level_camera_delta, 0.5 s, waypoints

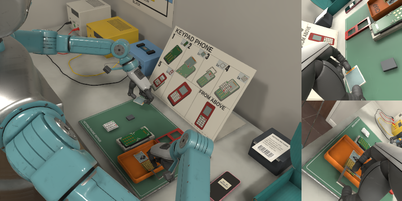R 55 729 580, 0 100 0, -59 0 80, 22, tips 16 21 107, 17 71 108, 6 45 63. L -14 735 931, -1 100 1, -84 -1 54, 23, tips 17 -20 107, 17 -72 108, 6 -44 66. Base. Camera 789, 2 62 79, 100 -4 0

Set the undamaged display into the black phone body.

R500500500500500500485t500510497i501489496m500500500 L504501411497424499485t500492498i501509497m500499497 B500500500
